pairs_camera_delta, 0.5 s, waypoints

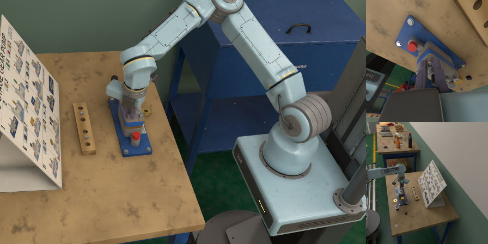R -150 -23 1385, -17 69 70, -91 -38 15, 12. Camera 1071, 17 -70 -69

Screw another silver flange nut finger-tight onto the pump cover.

position x=-4 y=+2 z=-2 rotation rx=-10.1 ry=+40.9 rz=+40.6 grip=-12
